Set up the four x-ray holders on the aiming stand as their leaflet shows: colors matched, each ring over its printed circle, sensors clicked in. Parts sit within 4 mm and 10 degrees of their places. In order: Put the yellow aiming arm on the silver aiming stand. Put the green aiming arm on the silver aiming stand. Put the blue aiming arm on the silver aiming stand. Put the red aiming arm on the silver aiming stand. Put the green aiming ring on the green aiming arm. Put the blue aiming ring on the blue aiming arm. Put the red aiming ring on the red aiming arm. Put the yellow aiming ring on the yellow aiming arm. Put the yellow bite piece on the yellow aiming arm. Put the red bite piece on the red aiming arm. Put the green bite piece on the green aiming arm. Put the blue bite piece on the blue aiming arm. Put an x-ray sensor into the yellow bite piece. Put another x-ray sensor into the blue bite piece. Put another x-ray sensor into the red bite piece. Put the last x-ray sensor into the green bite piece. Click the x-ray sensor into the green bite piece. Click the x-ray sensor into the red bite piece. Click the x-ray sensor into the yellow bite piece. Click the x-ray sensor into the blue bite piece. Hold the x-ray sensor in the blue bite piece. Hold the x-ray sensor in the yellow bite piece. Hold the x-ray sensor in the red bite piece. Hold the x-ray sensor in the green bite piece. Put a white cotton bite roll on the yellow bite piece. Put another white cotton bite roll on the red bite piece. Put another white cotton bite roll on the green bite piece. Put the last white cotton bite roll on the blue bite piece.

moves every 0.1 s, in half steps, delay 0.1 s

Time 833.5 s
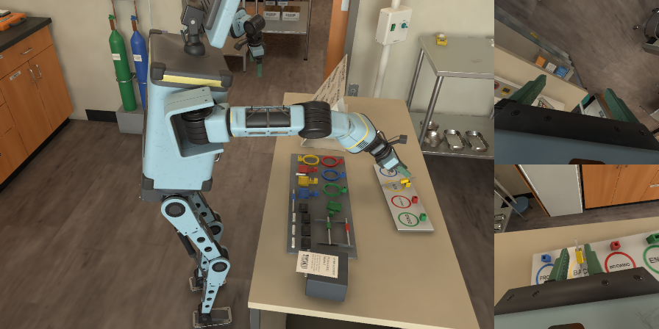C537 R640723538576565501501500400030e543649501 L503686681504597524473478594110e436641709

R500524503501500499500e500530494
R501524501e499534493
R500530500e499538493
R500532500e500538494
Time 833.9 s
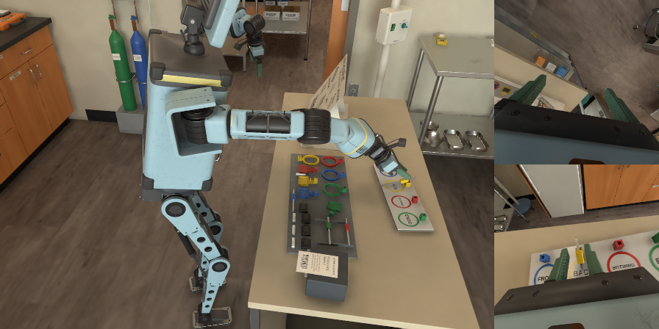C537 R641727538577564502501501400030e543654499 L503686681504597524473478594110e436641709

R501520501e499526496
R500510500e497518497
R500504500e499510499
hold
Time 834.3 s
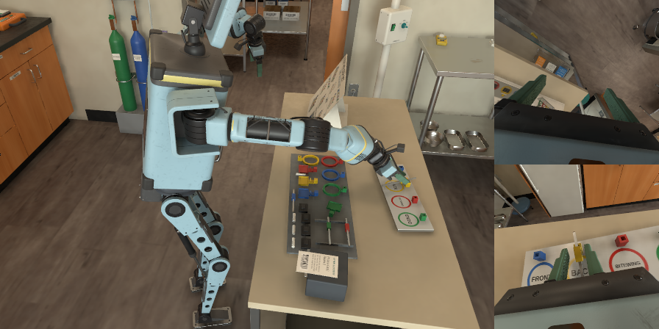C537 R641732538577564501501501400030e543660498 L503686681504597524473478594110e436642709

hold
R500500500500500500470
hold
hold
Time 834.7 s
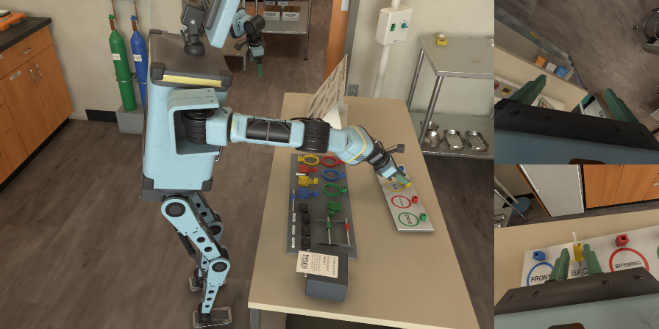C537 R641732538577564501501501400021e543661498 L503686681504597524473478594110e436642709

R500500500
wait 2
R500494500
R500488500e500498492
R501478501e499498484
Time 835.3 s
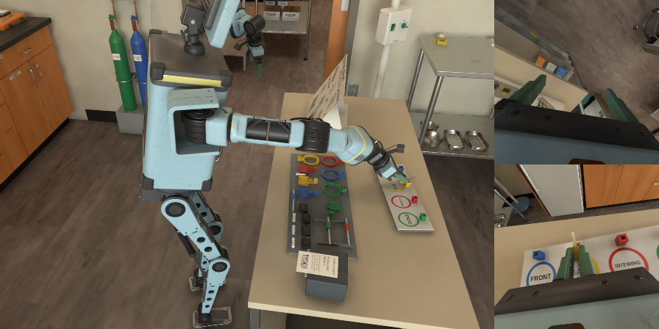C537 R641732538577564501501501400012e543661498 L503686681504597524473478594110e436642709

R500474500
R501468499503502500500
R501466501507506499500
R500470500518516499500
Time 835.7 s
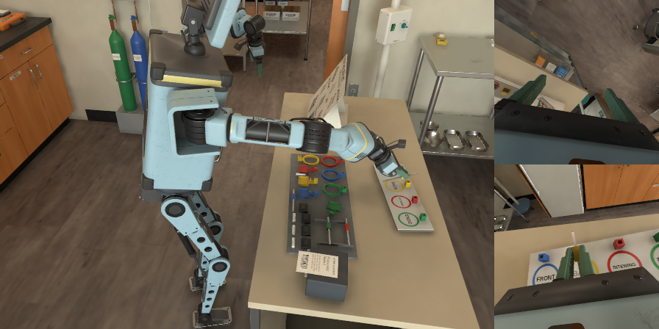C537 R641727538577564502500502400012e543659495 L503686681504597524473478594110e436642709

R500472500531526498500
R503478500547538497500
R503488500558548497500
R504496499564554498500
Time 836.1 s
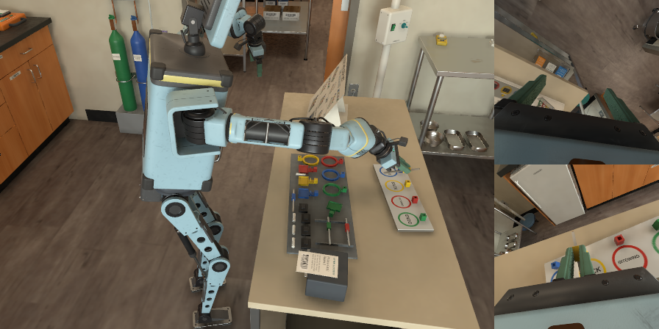C537 R641721538578563502482525405012e542658492 L503686681504597524473478594110e436642709

R503498500567554495500
R503498500568554494500
R503498500569554495500e495522494
R504498499571554496500
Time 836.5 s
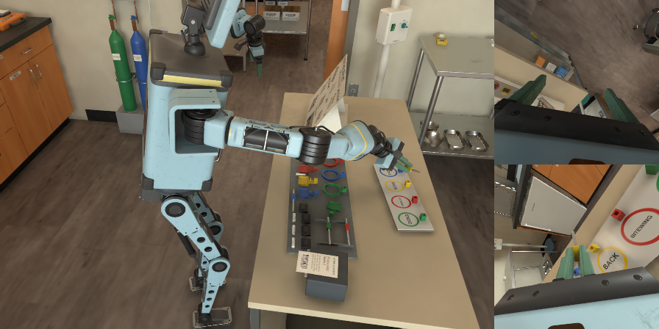C537 R642720538580560501451565442012e541664489 L503686681504597524473478594110e436642709

R503498500571554496500
R501502499569552495500
R503498500569552495500
R503498500571552496500
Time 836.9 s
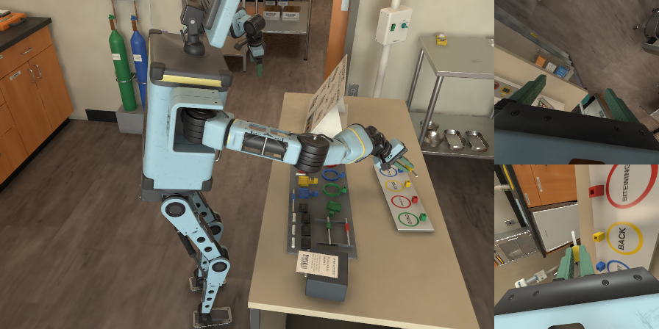C537 R642720538581558501442581504012e540669489 L503686681504597524473478594110e436641709

R503500500572552495500
R501502499572550495500e492528500
R503502500571548494500
R503500500571548494500
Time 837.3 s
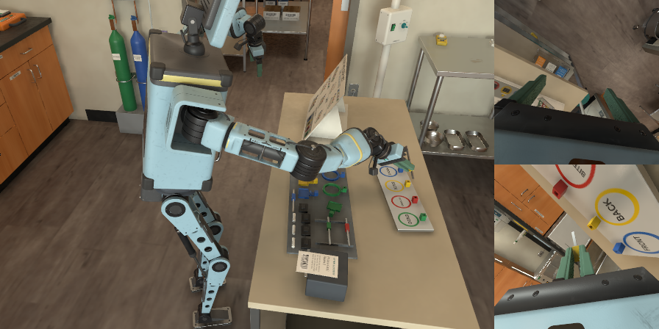C537 R642721537583556500457563565012e538676488 L503686681504597524473478594110e436641709

R501506499571548496500
R503504497565544496500
R501504499554536496500e494520505
R501502501537524495500
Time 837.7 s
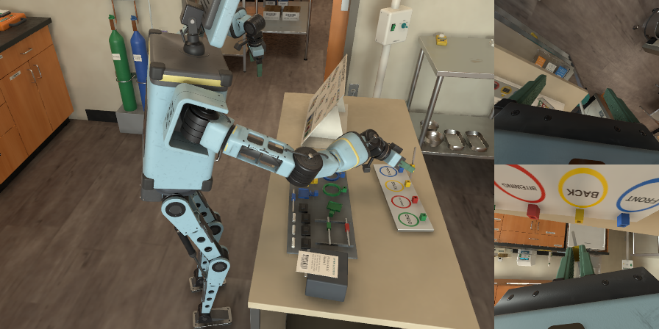C537 R643721537584554500488520597012e536683490 L503686681504597524473478594110e436641709

R501498501520514498500
R500500500510506499500
R500502500506502500500
hold
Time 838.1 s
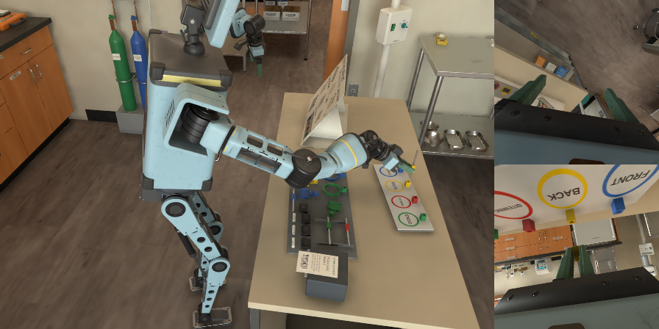C537 R643721537585553499500501600012e535685490 L503686681504597524473478594110e436641709

hold
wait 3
R499506501
R499512501501502499500
R497516500
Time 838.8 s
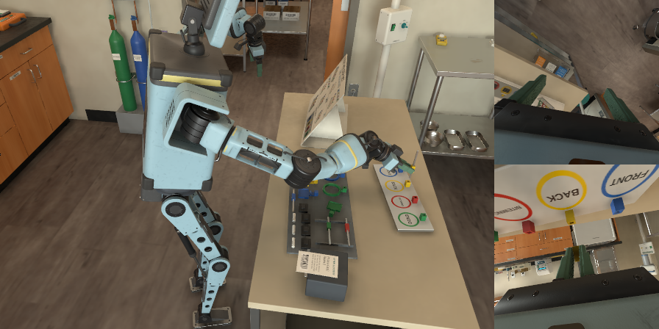C537 R643722537585553500501500600012e535685491 L503686681504597524473478594110e436641709

R499514499
R500518500
R500522500
R499526501
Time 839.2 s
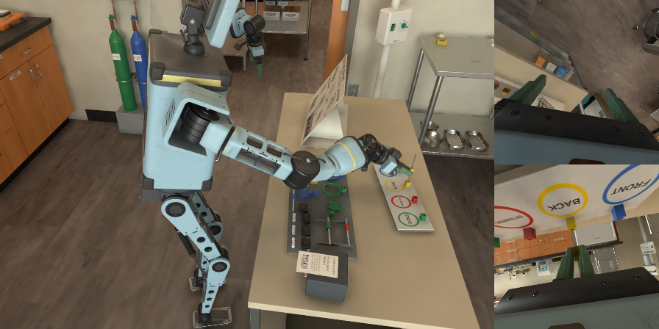C537 R643725537585553499502499600012e535687492 L503686681504597524473478594110e436641709

R500524500
R500518500
R500512500
hold
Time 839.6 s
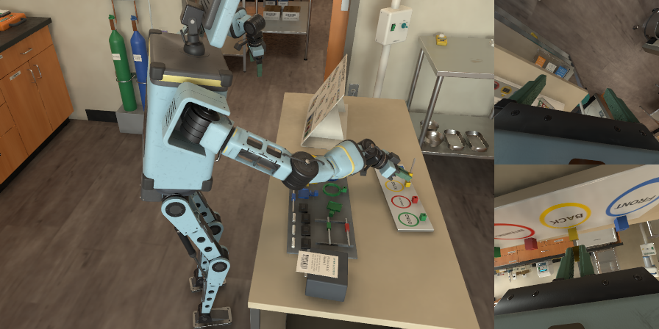C537 R643731537585553499501499600012e534689493 L503686681504597524473478594110e436641709

hold
hold
R500502500500500500518
hold
